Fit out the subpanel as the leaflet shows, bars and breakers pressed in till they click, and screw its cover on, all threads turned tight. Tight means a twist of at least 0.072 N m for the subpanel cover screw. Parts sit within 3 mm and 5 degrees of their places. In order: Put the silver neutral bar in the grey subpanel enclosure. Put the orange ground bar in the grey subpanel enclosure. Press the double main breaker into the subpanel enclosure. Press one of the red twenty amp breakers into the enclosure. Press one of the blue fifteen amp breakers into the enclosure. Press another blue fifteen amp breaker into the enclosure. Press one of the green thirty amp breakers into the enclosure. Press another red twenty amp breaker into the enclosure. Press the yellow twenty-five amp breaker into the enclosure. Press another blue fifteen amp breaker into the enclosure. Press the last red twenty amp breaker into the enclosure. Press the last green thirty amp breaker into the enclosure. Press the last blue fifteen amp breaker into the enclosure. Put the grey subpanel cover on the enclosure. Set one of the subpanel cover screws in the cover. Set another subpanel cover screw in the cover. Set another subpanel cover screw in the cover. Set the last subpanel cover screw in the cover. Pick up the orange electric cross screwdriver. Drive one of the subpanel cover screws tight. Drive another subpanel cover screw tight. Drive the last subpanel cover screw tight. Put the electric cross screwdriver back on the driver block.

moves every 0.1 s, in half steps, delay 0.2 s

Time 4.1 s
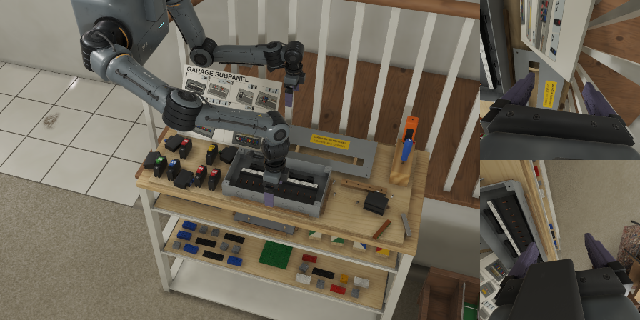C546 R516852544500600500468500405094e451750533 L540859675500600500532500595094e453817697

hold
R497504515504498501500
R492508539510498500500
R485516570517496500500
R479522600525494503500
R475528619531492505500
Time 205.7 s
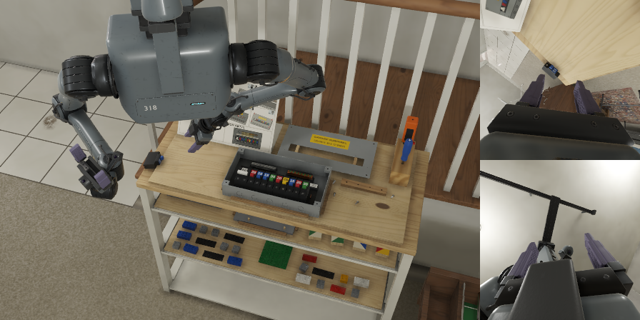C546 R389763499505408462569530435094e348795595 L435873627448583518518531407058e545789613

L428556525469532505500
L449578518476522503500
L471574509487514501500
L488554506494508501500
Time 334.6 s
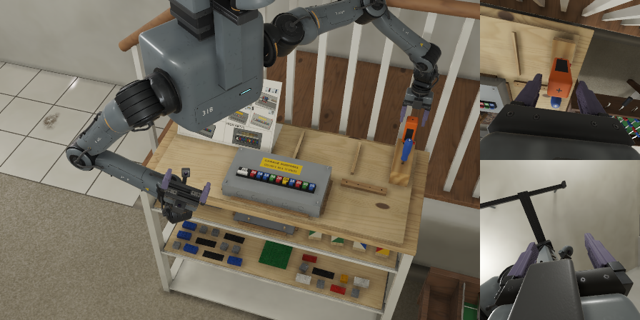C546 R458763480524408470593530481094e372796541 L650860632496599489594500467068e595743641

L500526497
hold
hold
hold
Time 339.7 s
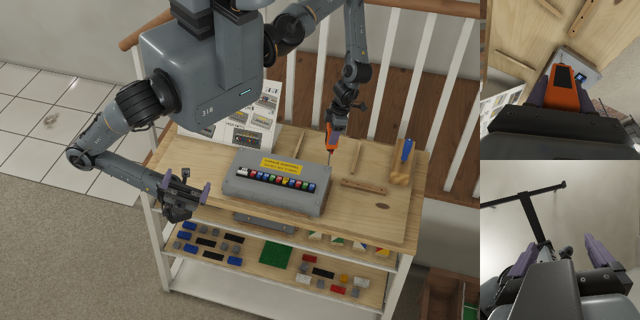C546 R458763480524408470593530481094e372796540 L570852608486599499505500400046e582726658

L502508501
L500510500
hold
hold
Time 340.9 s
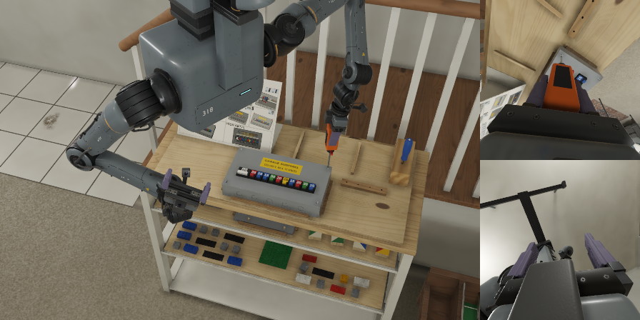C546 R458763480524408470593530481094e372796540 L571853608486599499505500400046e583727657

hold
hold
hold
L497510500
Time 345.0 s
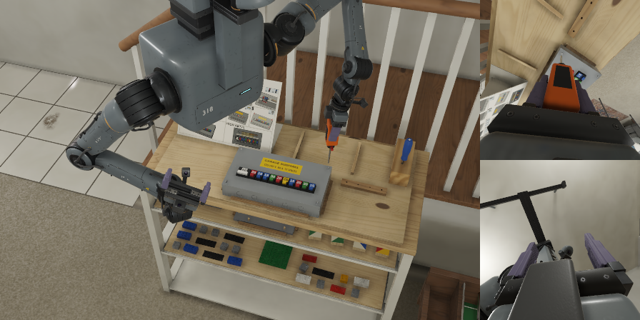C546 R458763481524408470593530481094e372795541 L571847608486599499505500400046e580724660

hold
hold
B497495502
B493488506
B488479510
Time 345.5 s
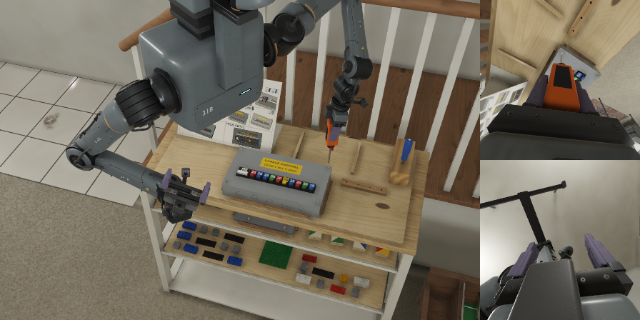C546 R458763480524408470593530481094e372796541 L570847608486599499505500400046e579724660

B484471513
B480463516
B477456520
B474451523
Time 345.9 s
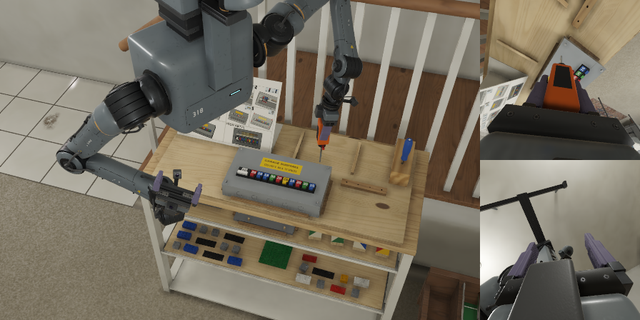C546 R449763478525408471594530484094e359796534 L557847609486599499508500400046e561724662

B472447524
B470444525
B469442526
B468441527
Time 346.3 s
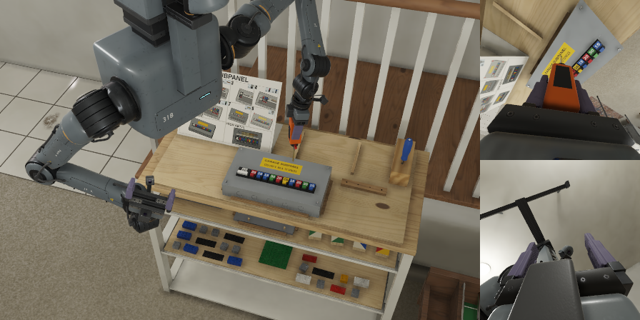C546 R433763473526408472595530490094e342796525 L533847611486599498515500401046e536724664

L500498500 B469442527
B470444526
B472447524
B475452522
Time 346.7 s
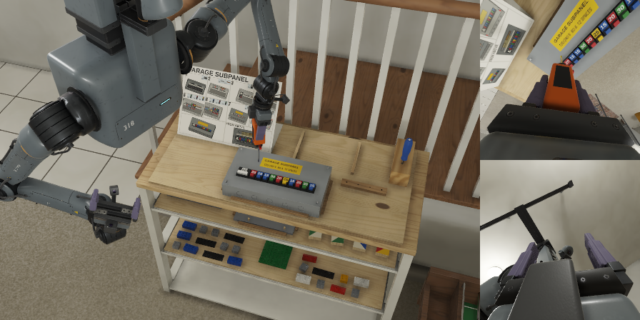C546 R411763465529408475595530497094e317796509 L500847610487599497523500403046e499724663

B478458519
B481464516
B484471513
B488480510
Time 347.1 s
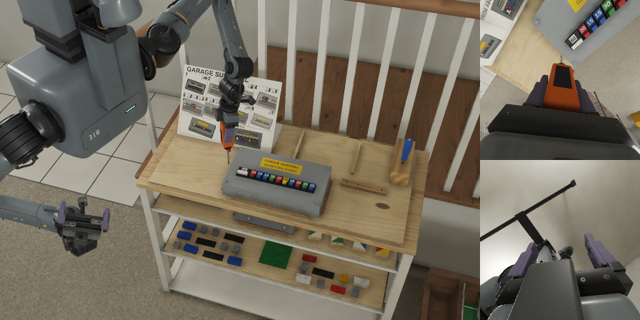C546 R393763456531408477595530505094e294796491 L470847607487599496530500405046e463724660

B493489506
hold
hold
hold
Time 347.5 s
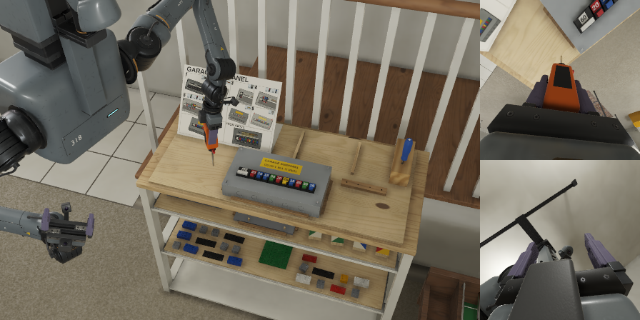C546 R387763453531408478595531507094e289796487 L460847606487599495532500405046e454724659

hold
hold
L510498510500490500500
L523496523500478500500
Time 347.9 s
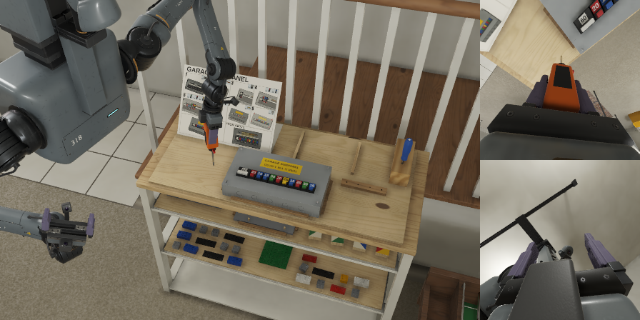C546 R387763453531408478595530507094e289796487 L461847606487599495532500405046e454724659

L537496538500466500500
L549496549500456500500
L554496555500450500500
L556494556501448498500
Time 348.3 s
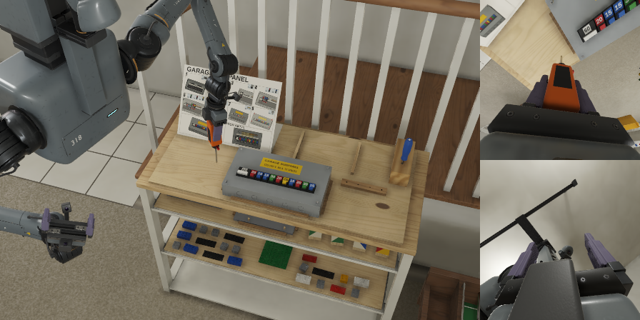C546 R387763453531408478595530507094e289796487 L466847612488599493551500414046e450721660

L557494557501448498500e478500507
L557496557501448498500
L551496553500452500500
L544496545500458500500
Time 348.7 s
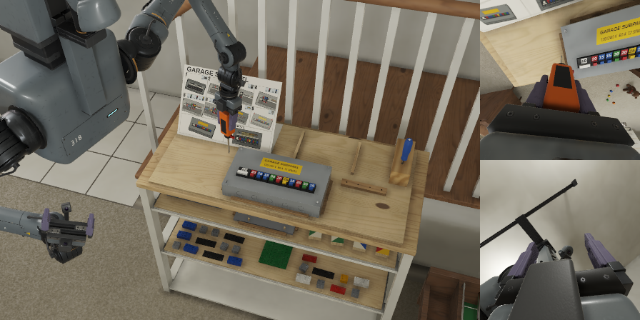C546 R387763453531408478595530507094e289796487 L477846623491599489577500436046e446720661

L533502533501472498500
L518508520501484498500
L507506507500492500500
hold
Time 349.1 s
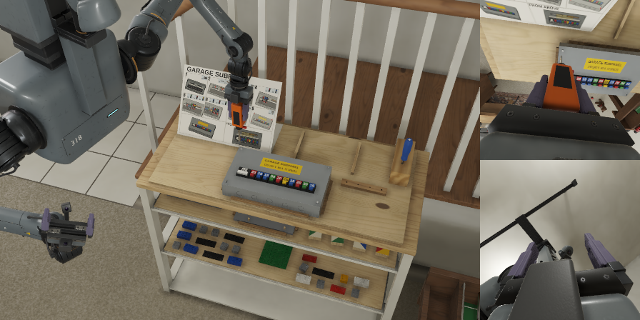C546 R387763453531408478595530507094e289796487 L487847634495599487593500464046e446721662

hold
hold
hold
hold
hold
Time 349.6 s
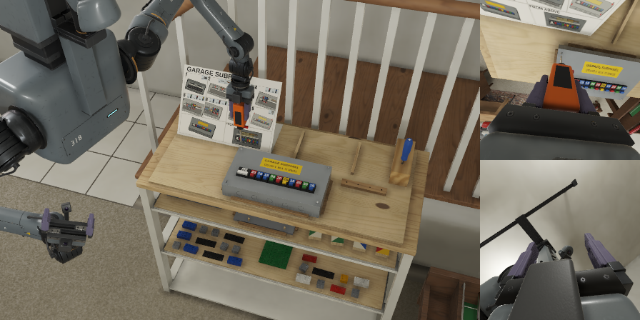C546 R387763453531408478595530507094e289796487 L487847634496599487594500466046e446721662

L502514501
L502528501
L500522500
L502508501
L500504503
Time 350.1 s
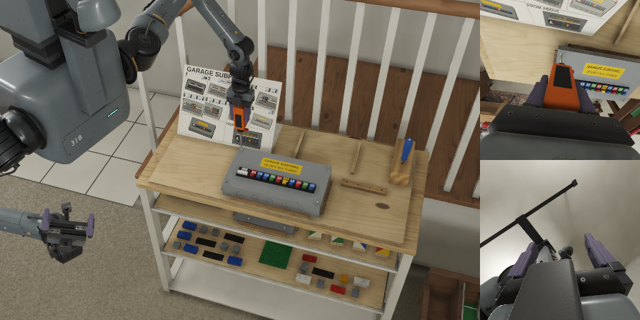C546 R387763453531408478595530507094e289796487 L488852634496599487594500466046e449723661

L499506502
L500508500
L501510498
hold
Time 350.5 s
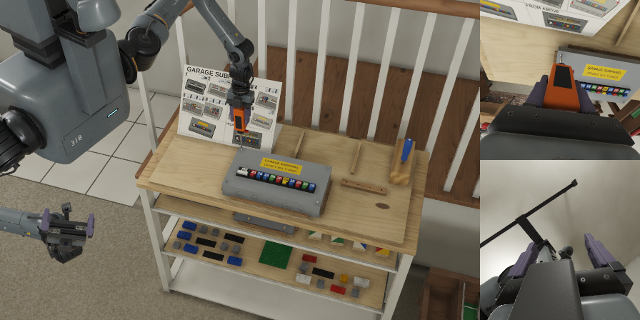C546 R387763453531408478595530507094e289796487 L488853634496599487594500466046e449723661

L498510499500500500500
hold
hold
hold
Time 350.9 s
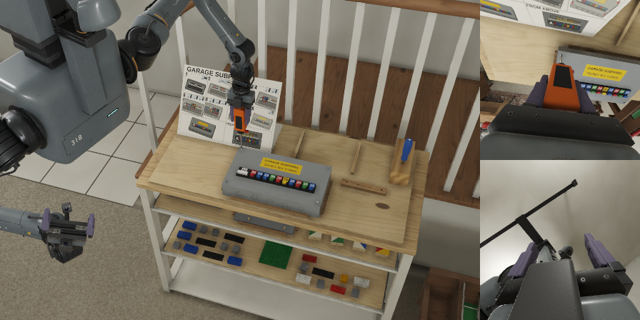C546 R387763453531408478595530507094e289796487 L488853635495599487594501466046e450724661

L498508499
hold
hold
L498508499
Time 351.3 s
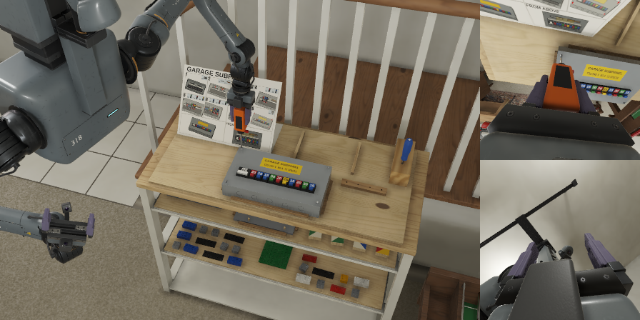C546 R387763453531408478595530507094e289796487 L488853635495599487594501466046e450724661

hold
L498508499
hold
hold
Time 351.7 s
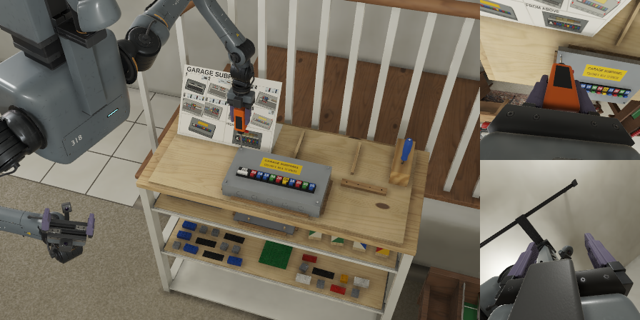C546 R387763453531408478595530507094e289796487 L488853635495599487594501466046e450724661

L498508499
hold
hold
L498508499
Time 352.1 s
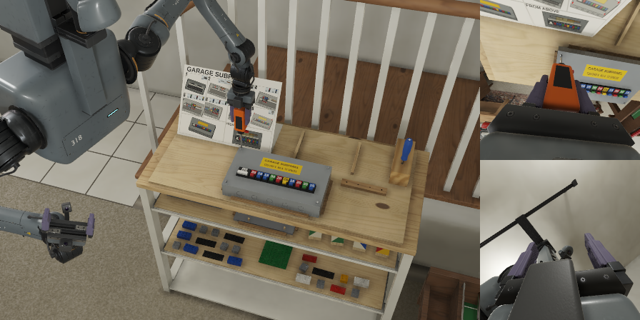C546 R387763453531408478595530507094e289796487 L488853635495599487594500466046e450724660

hold
hold
L498508499
hold
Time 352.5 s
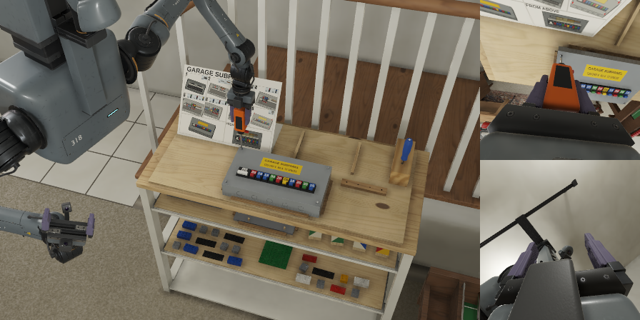C546 R387763453531408478595530507094e289796487 L488854635495599487594501466046e450724660

hold
L498508499
hold
hold
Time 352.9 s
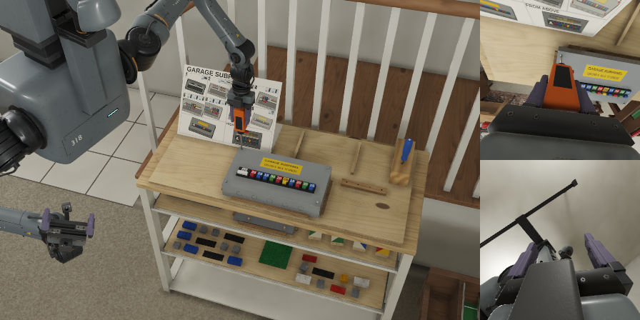C546 R387763453531408478595530507094e289796487 L488854635495599487594500466046e450724660

L500508497
hold
L498508499
L498508499
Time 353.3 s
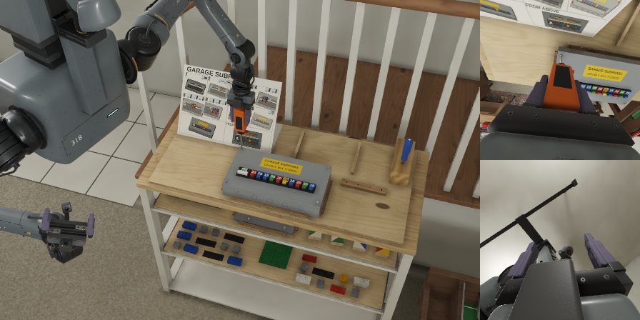C546 R387763453531408478595530507094e289796487 L488854635495599487594501466046e451724660

hold
hold
L498508499
L498508499
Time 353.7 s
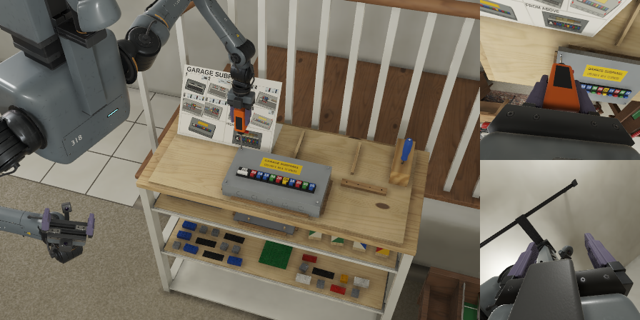C546 R387763453531408478595530507094e289796487 L488854634495599487594501467046e451724660

hold
L498510499
hold
hold
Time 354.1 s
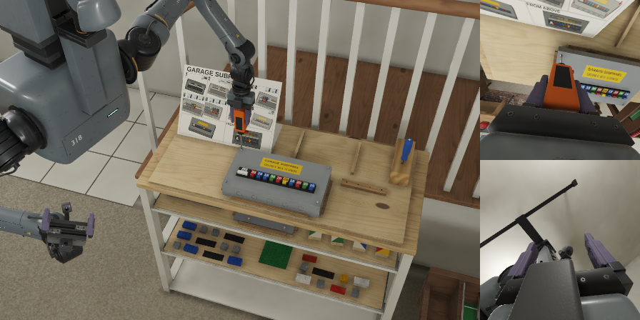C546 R387763453531408478595530507094e289796487 L488854634495599487595501469046e451724660

hold
hold
hold
hold
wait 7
